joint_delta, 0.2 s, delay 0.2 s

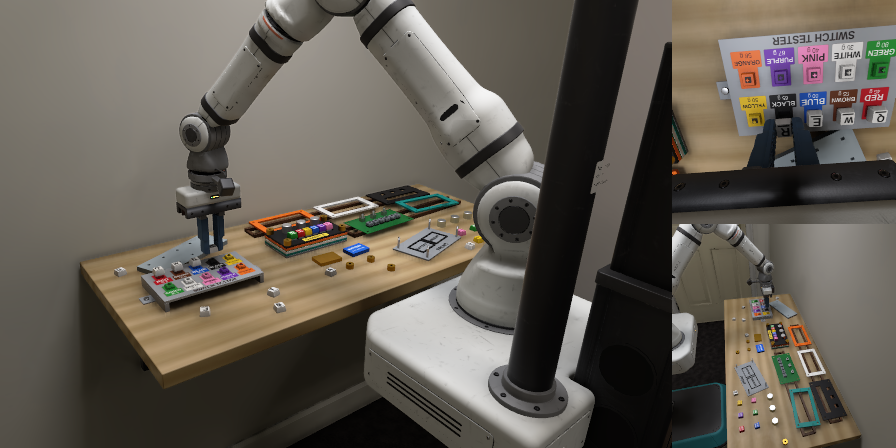R joints -25 38 100 0 42 26, 559 236 60, 0 0 -100, 1 100 0, 17. Torso joints 433. Camera -328 664 498, 71 -59 -37, -63 -78 3

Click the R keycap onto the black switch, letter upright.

R501504500503492504483
